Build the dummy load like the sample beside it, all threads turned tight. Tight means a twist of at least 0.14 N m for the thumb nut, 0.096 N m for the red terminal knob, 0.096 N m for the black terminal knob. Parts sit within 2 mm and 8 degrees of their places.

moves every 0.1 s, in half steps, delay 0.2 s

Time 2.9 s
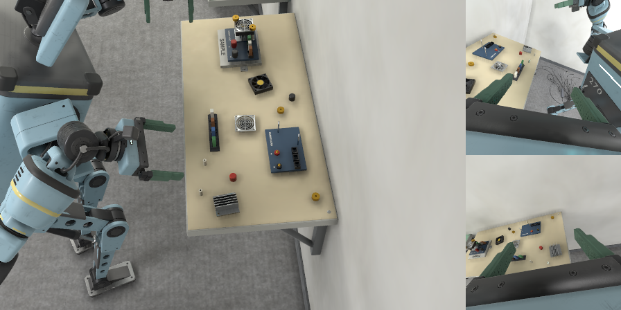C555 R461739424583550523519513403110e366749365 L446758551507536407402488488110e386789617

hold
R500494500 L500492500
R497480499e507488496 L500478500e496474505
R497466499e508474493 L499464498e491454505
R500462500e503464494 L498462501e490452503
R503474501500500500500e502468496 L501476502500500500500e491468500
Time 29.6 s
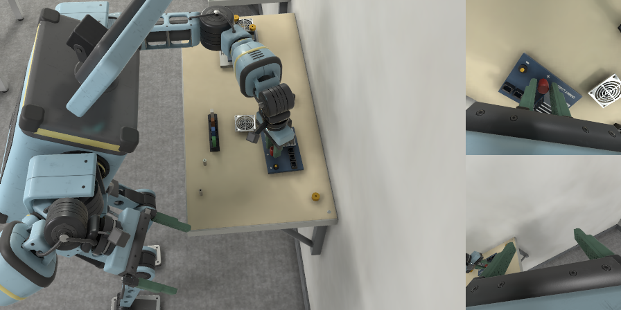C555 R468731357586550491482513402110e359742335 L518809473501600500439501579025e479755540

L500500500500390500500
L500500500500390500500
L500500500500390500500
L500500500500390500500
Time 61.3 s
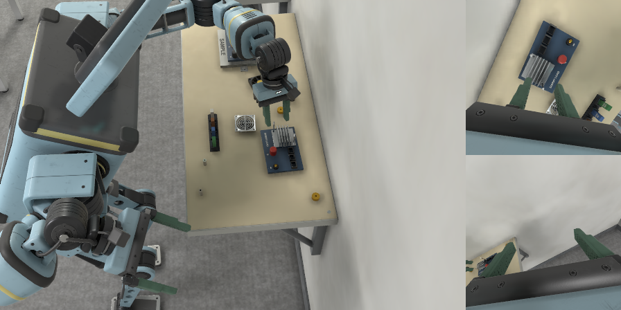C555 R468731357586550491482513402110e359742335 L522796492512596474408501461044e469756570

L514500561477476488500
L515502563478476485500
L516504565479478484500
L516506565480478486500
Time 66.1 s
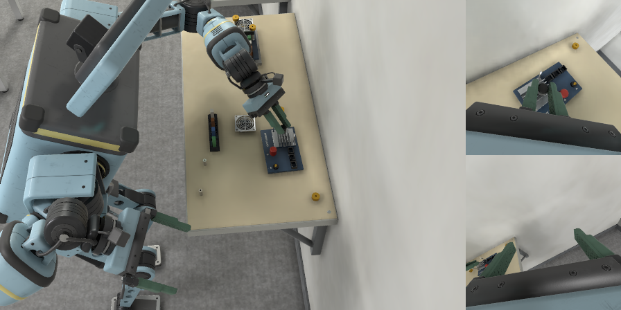C555 R468731357586550491482513402110e359742335 L525799480555569453435500424019e462773576

L484514440e521514451
L490512458
L493510472
L497506486
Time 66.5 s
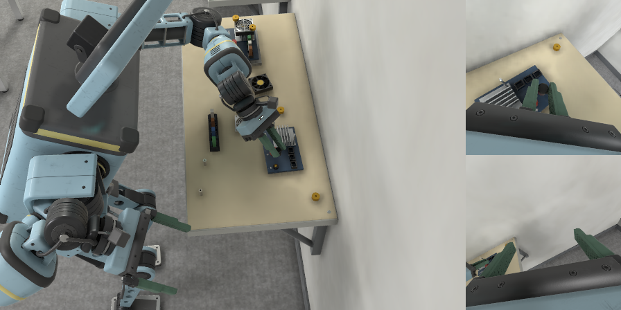C555 R468731357586550491482513402110e359742335 L521801464555569453435500424019e469776563

hold
L500500500
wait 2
L500504500
L500508500
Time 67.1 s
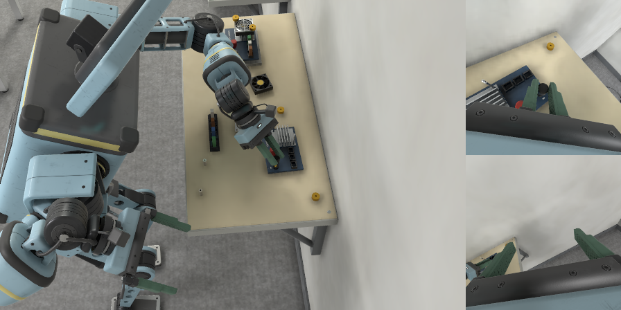C555 R468731357586550491482513402110e359742335 L520803460555569453435500424019e470777560

L498510501
L498512501
L500512500
L501510502
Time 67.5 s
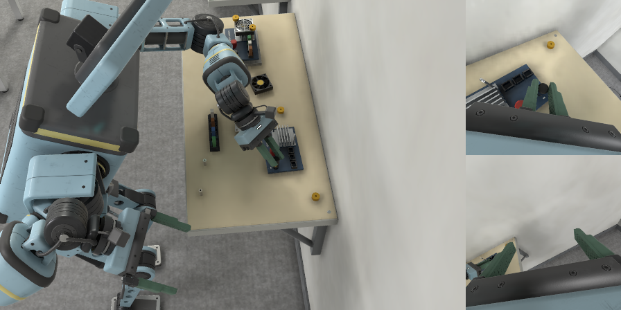C555 R468731357586550491482513402110e359742335 L520805460555569452435500424019e469778560

L500512500
L500514500
hold
hold
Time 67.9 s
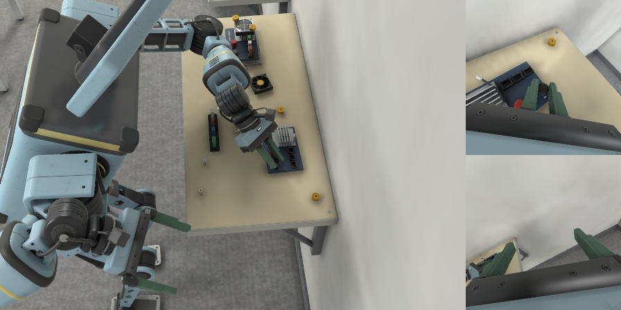C555 R468731357586550491482513402110e359742335 L520807460555569453435500424019e469779560

L500502500500498500510
L500500500501498502506
L500500500509500511500
L498500501519500521500
L498500501524500526500
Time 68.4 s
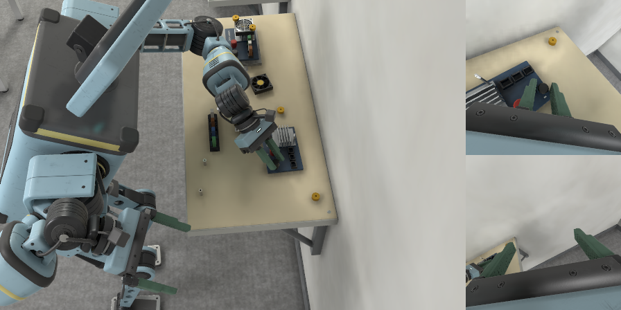C555 R468731357586550491482513402110e359742335 L520808460555569453435499424026e469780559

L498502501523500528500
L498502501522500527500
L498502501522500527500
L497502502522500527500
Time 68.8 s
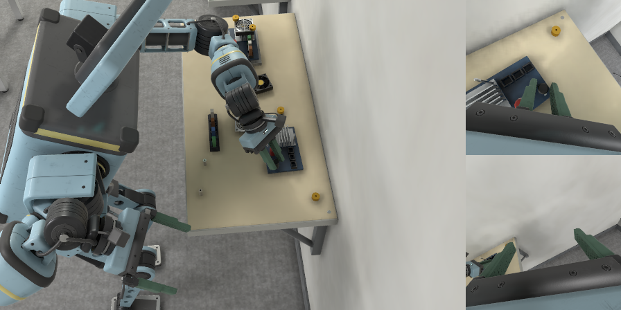C555 R468731357586550491482513402110e359742335 L520808460541585465435500424025e474773552

L497502502522500527500
L498502501522502527500
L498502501522502527500
L497502502524500526500
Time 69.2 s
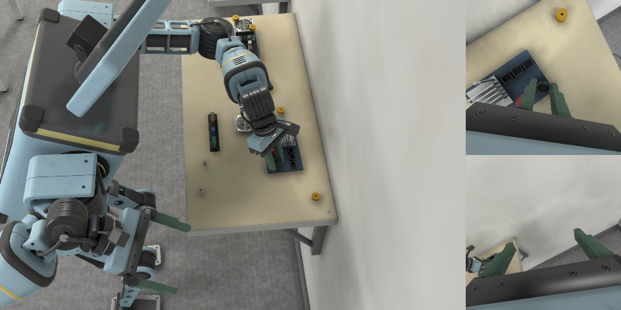C555 R468731357586550491482513402110e359742335 L519808461523595481436500423025e478767542

L497502502521500525500
L498502501513500515500
hold
hold
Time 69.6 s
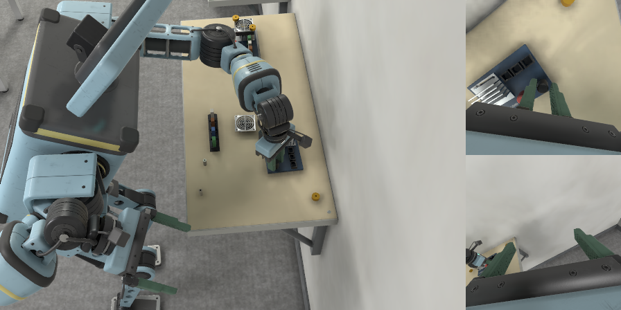C555 R468731357586550491482513402110e359742335 L519809461503600497435500424025e480762530

hold
L500500500500458500500
L502500499500418500500
L502500499500406500500
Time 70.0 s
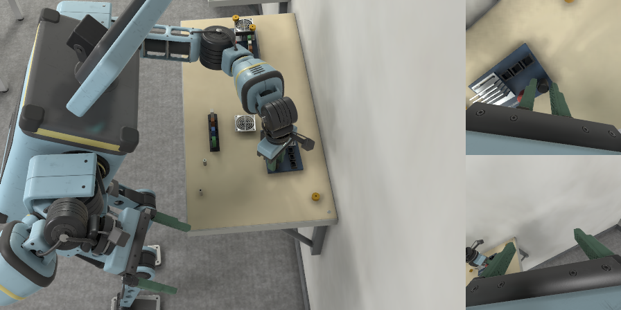C555 R468731357586550491482513402110e359742335 L519809461501600500435501424025e480762528

L500500500500404500500
L500500500500404500500
L500500500500404500500
L500500500500404500500
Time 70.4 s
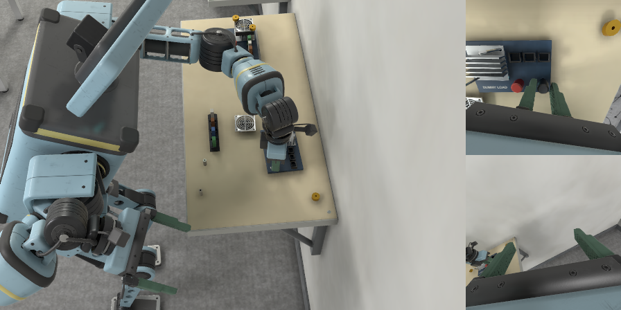C555 R468731357586550491482513402110e359742335 L519809461501600500497500400025e480763528

L500500500500410500500
L500500500500444500500
hold
hold
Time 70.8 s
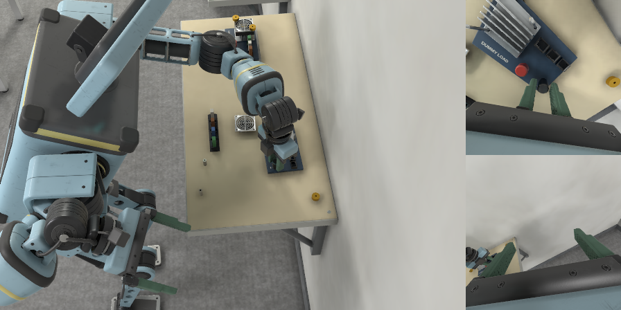C555 R468731357586550491482513402110e359742335 L519809461501600499563499422025e479765527

L500500500500500500475
hold
hold
hold
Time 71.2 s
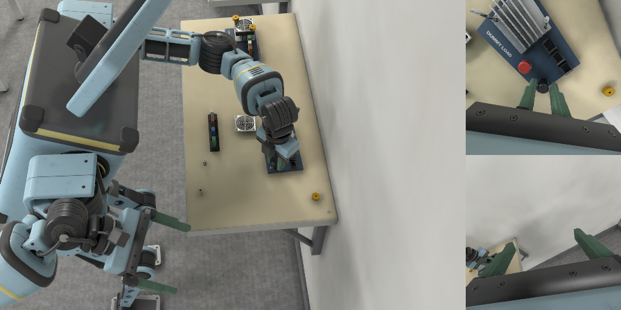C555 R468731357586550491482513402110e359742335 L519809461501600499569499428020e479766527

L500500500500508500500
L500500500500546500500
L500500500500588500500
L500500500500606500500
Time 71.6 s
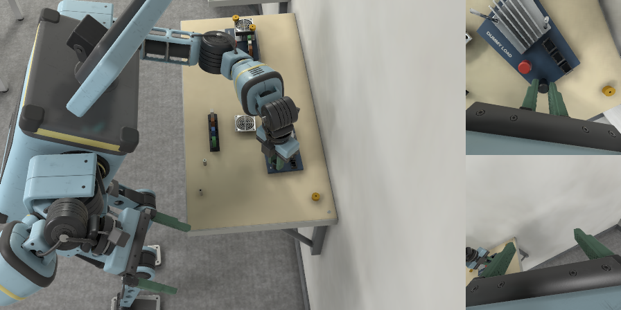C555 R468731357586550491482513402110e359742335 L519809461501600499568499426019e479765527

L500500500500610500500
L500500500500610500500
L500500500500610500500
L500500500500610500500
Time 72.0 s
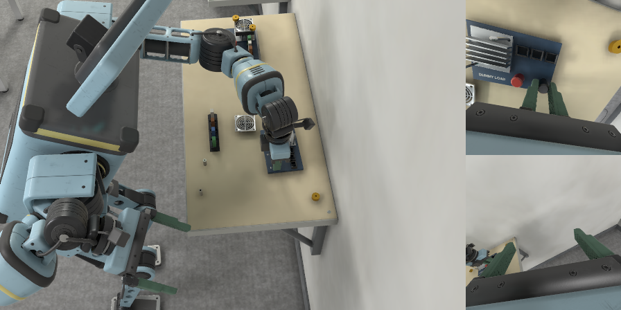C555 R468731357586550491482513402110e359742335 L519809461501600500500500400019e480763528

L500500500500610500500
L500500500500610500500
L500500500500610500500
L500500500500610500500
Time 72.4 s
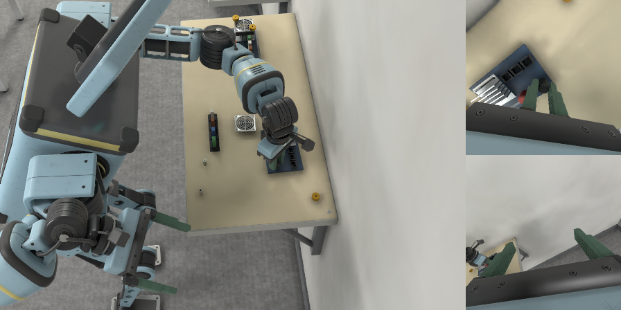C555 R468731357586550491482513402110e359742335 L519809461501600500426501433019e480761528

L500500500500610500500
L500500500500612500500
L500500500498612501500
L500500500498610501500
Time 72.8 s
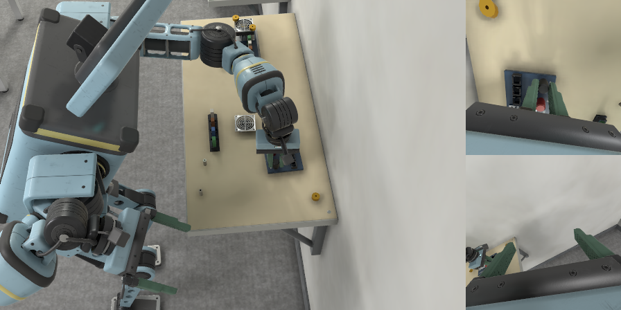C555 R468731357586550491482513402110e359742335 L519809461501600500400501510019e480759528

L500500500500610500500
L500500500500610500500
L499500498500610500500
L499500498500610500500
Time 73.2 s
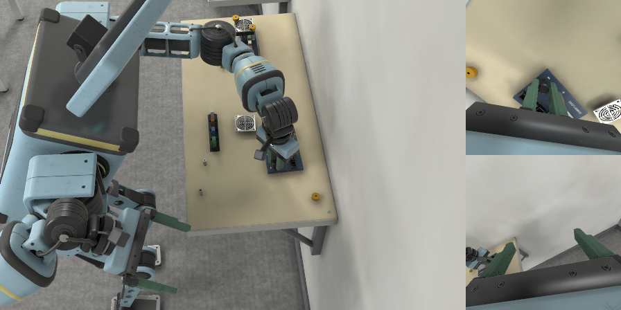C555 R468731357586550491482513402110e359742335 L519809461501600500450501587019e480758528

L499500498498610501500
L499500498498610501500
L499500498500602500500
L499500498500564500500
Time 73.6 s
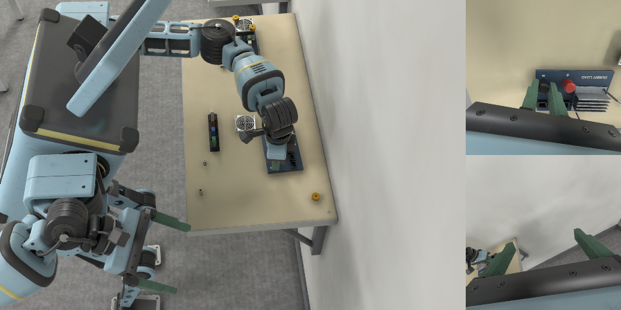C555 R468731357586550491482513402110e359742335 L519809461501600500520500598019e480757528

hold
L500500500498504501500
hold
hold
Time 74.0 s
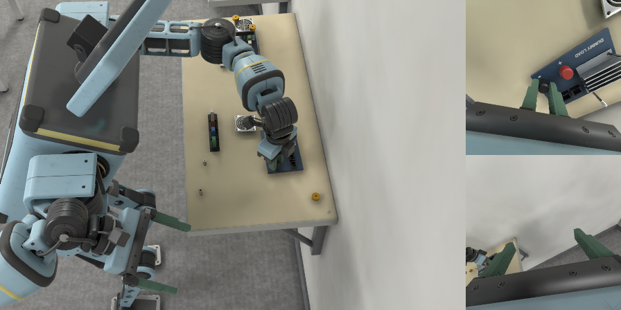C555 R468731357586550491482513402110e359742335 L519809461501600500564499577019e480756528

L499500498500498500510
L499500498500498500506
hold
hold
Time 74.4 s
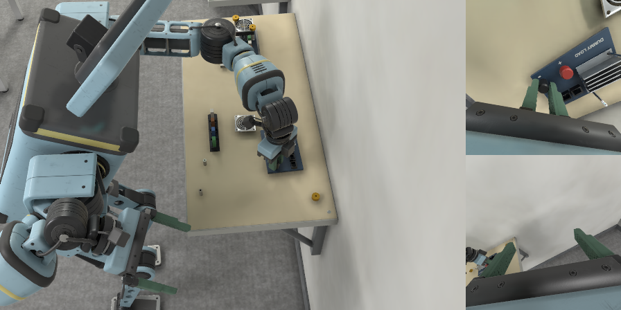C555 R468731357586550491482513402110e359742335 L519809461501600500564499576024e480756528

L501500502500492500500
L501500502500454500500
L501500502500412500500
L500500500500394500500
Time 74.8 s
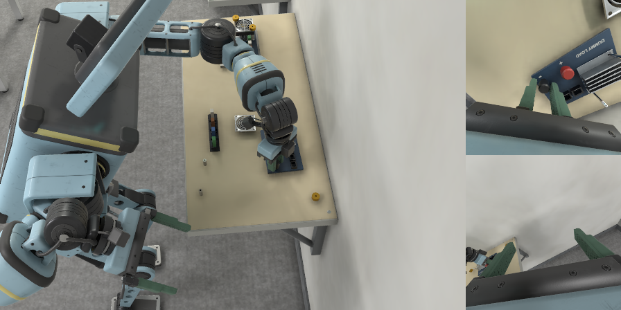C555 R468731357586550491482513402110e359742335 L519809461501600500562500578025e480756528

L500500500500392500500
L500500500500390500500
L500500500500390500500
L500500500500390500500
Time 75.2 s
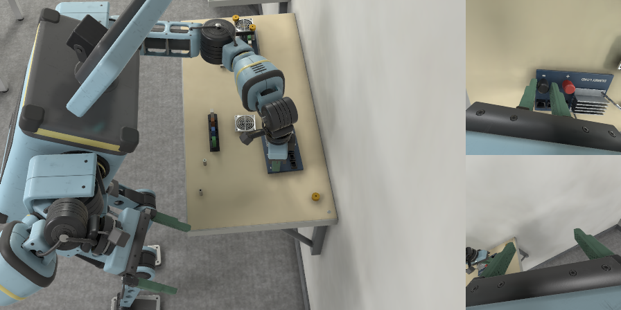C555 R468731357586550491482513402110e359742335 L519809461501600500494500600025e480757529

L500500500500390500500
L500500500500390500500
L500500500500390500500
L500500500500390500500
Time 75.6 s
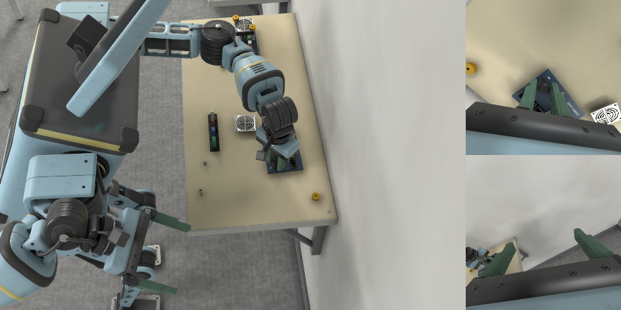C555 R468731357586550491482513402110e359742335 L519809461501600500422501562025e480758529

L500500500500390500500
L500500500500390500500
L500500500500390500500
L500500500500390500500
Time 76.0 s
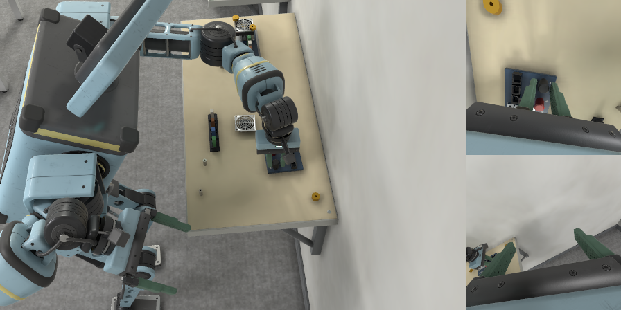C555 R468731357586550491482513402110e359742335 L519809461501600499401501484025e480759529

L500500500501390502500e499514494
L500500500501390502500
L500502500502390499500
L500500500502390499500
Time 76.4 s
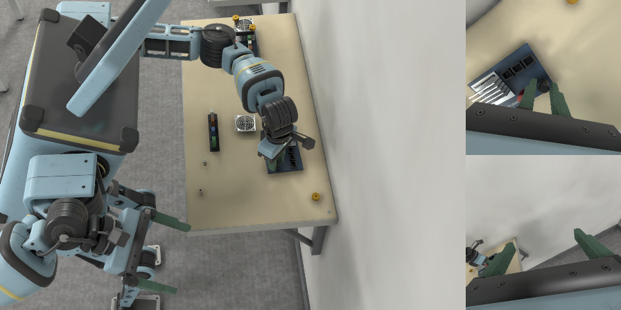C555 R468731357586550491482513402110e359742335 L519809461501600499446500416025e480761528

L500500500500390500500
L500500500500390500500
L500500500500398500500
L500500500500436500500
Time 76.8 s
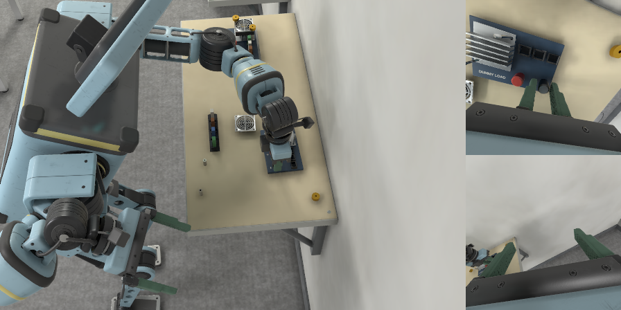C555 R468731357586550491482513402110e359742335 L519809461501600500527500404025e480763528

L500500500500478500500
hold
L500500500500500500475
hold
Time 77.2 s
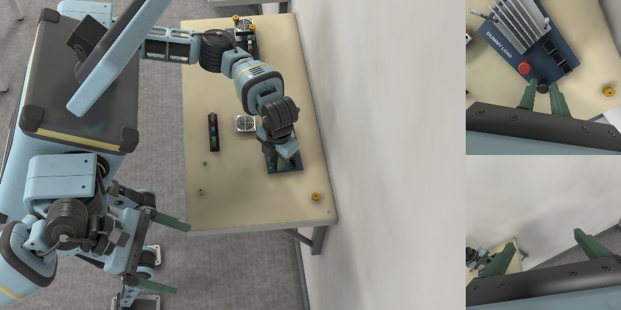C555 R468731357586550491482513402110e359742335 L519809461501600500569499428025e479764528

hold
hold
L500500500500508500500
L500500500500546500500
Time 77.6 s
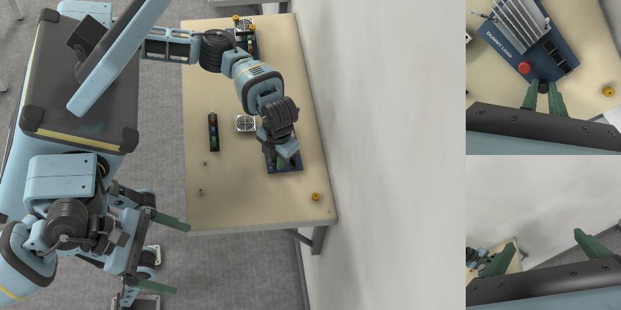C555 R468731357586550491482513402110e359742335 L519809461501600500569499428019e479764528

L500502500500588500500
L500502500500606500500
L500502500500610500500
L498502501500610500500
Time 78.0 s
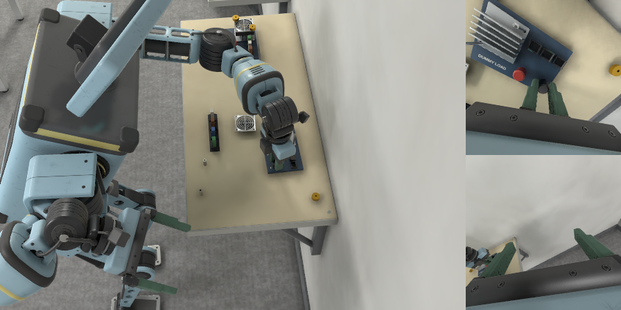C555 R468731357586550491482513402110e359742335 L519809461501600500531499405019e479763528

L498502501500610500500
L498502501500610500500
L498502501500610500500
L500500500500610500500
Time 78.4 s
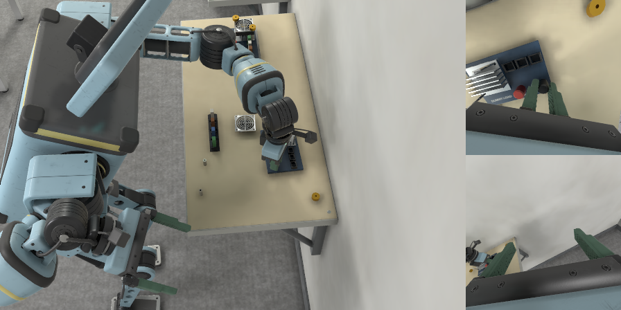C555 R468731357586550491482513402110e359742335 L519809461501600500450500413019e480761528

L501500502500610500500
L501500502500610500500
L501500502500610500500
L501500502500610500500
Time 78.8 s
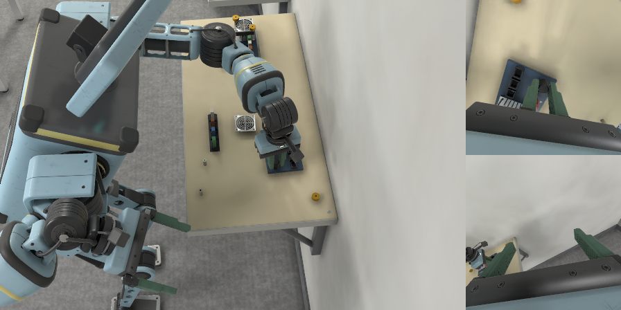C555 R468731357586550491482513402110e359742335 L519809461501600500402501479019e480759528

L501500502500610500500
L501500502500610500500
L501500502500610500500
L503500501500610500500
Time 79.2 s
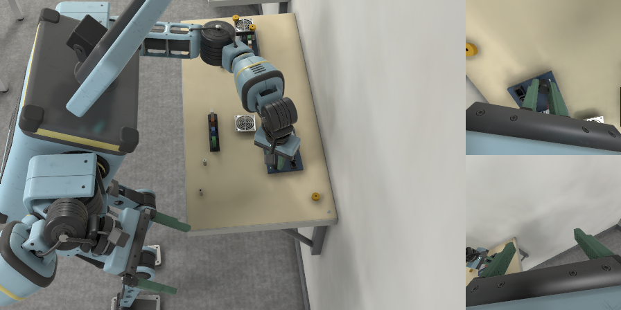C555 R468731357586550491482513402110e359742335 L519809461501600500425501567019e480758528

L503500501500610500500
L501500502500610500500
L500500500500610500500
L500500500500610500500
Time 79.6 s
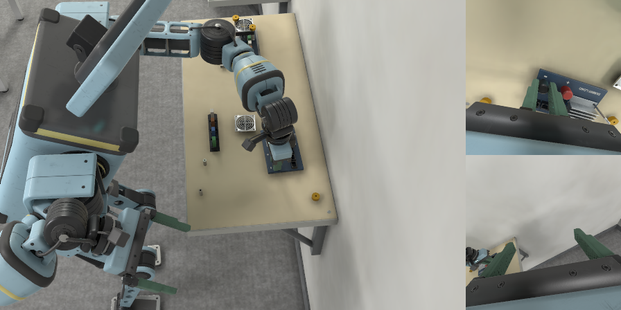C555 R468731357586550491482513402110e359742335 L519809461501600500489500599019e480757528

L502500499500604500500
L502500499500564500500
L500500500498522501500
hold
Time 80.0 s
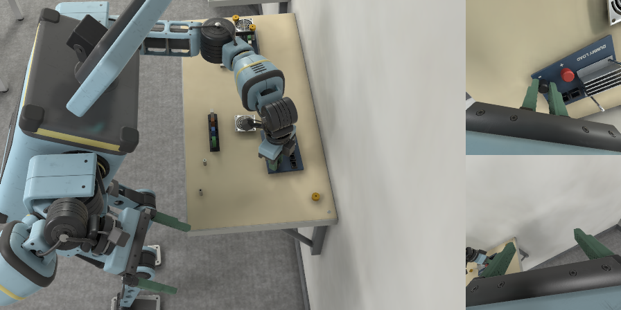C555 R468731357586550491482513402110e359742335 L519809461501600500561499579019e480756529

L499500498500500500500
L499500498500500500510
L499500498500500500507
hold
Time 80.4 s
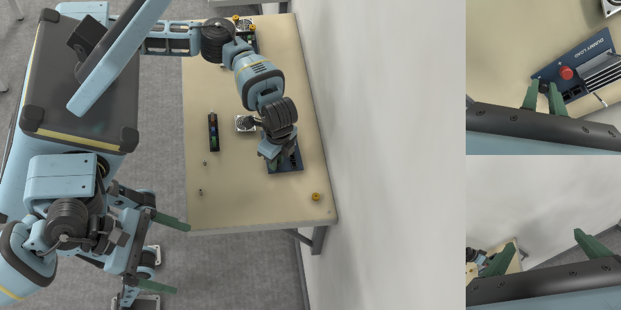C555 R468731357586550491482513402110e359742335 L519809461501600500564499576019e480756529

hold
L501500502500492500500
L501500502500454500500
L500500500500412500500
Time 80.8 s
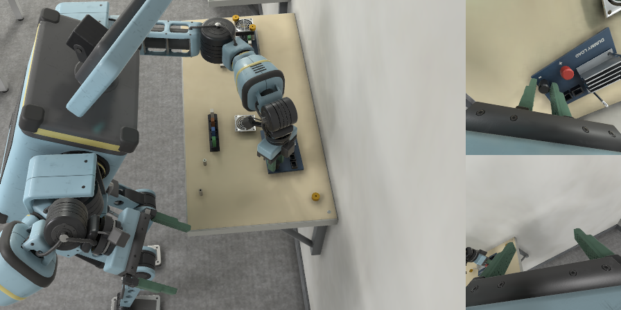C555 R468731357586550491482513402110e359742335 L519809461501600500564499577026e480756529

L500500500500394500500
L500500500500390500500
L500500500500390500500
L500500500500390500500
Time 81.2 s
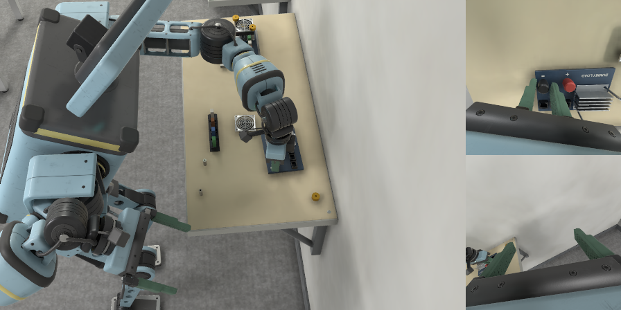C555 R468731357586550491482513402110e359742335 L519809461501600500505500600026e480756529

L500500500500390500500
L500500500500390500500
L500500500500390500500
L500502500500390500500
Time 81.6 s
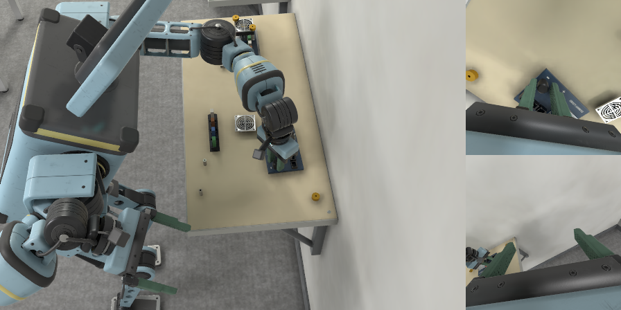C555 R468731357586550491482513402110e359742335 L519809461501600500429501570026e480757529

L500502500500390500500e499514498
L500500500500390500500
L500498500500390500500
L500500500500390500500
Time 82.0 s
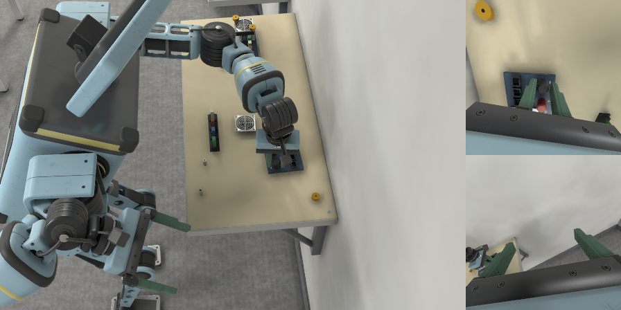C555 R468731357586550491482513402110e359742335 L519809461501600500400501494026e480759528

L500500500500390500500
L500500500500390500500
L500500500502390499500
L500500500500390500500
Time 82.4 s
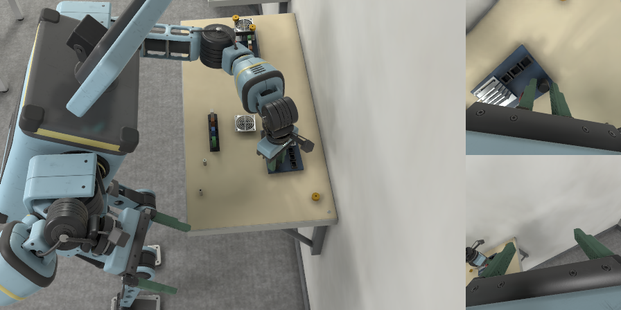C555 R468731357586550491482513402110e359742335 L519809461501600499438500422026e480761528

L500500500500390500500
L500502500501390502500
L500502500500390500500
L500500500500398500500
